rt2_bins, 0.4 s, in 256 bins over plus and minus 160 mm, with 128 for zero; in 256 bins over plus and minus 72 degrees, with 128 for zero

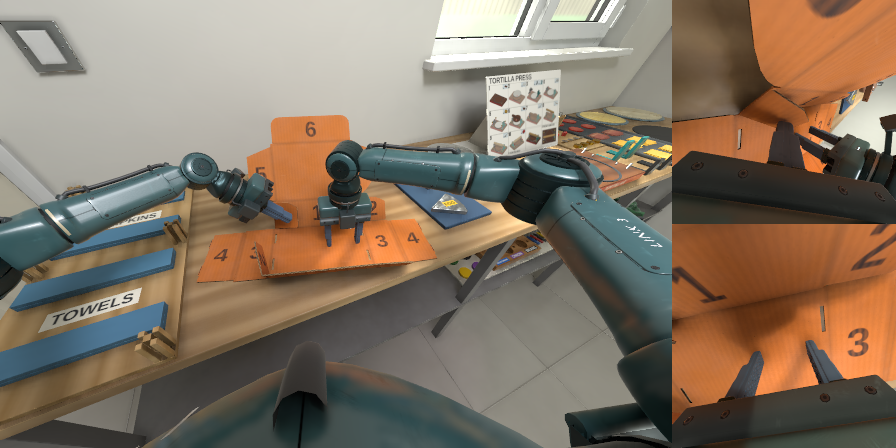R 492 -68 15, 1 0 -100, 4 -100 0, 59. L 549 69 51, 8 -72 -69, -6 -70 72, 0. Base. Camera 111 -9 416, 74 -8 -67, -11 -99 0

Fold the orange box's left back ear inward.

0 128 128 128 128 128 128 117 114 144 138 128 129 128 254 128 128 128
